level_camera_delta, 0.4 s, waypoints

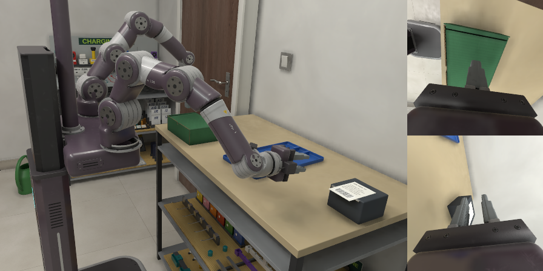R 312 402 914, 82 19 54, 15 -98 11, 30. L -59 408 1556, 6 100 4, 87 -7 49, 0. Base. Camera 544, 1 34 94, 100 -4 0

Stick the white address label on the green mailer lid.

R561529410500512500500 L500500500500500500500 B500500500
